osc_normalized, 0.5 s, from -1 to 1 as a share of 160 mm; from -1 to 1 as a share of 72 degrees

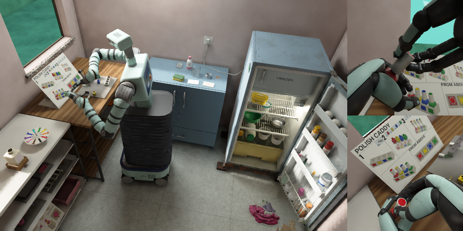R 508 42 988, 68 59 -44, 38 -79 -47, 11, tips 13 26 104, 20 49 105, 5 50 105. L 545 28 933, 39 -81 -45, -85 -13 -51, 7, tips 12 -15 104, 17 -33 95, 4 -36 91. Base. Camera -283 1532 2125, 2 -74 -67, -100 -5 3

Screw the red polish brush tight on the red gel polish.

[0.000, 0.000, 0.000, 0.000, 0.000, 0.000, 1.00, 0.000, 0.000, 0.000, 0.000, 0.000, 0.000, 0.000, 0.000, 0.000, 0.000, 0.000, 0.000, 0.000, 0.000, 0.000, 1.00, 0.000, 0.000, 0.000, -0.004, 0.025, -0.054, 0.000, 0.054, -0.111, 0.000, 0.000, 0.000]
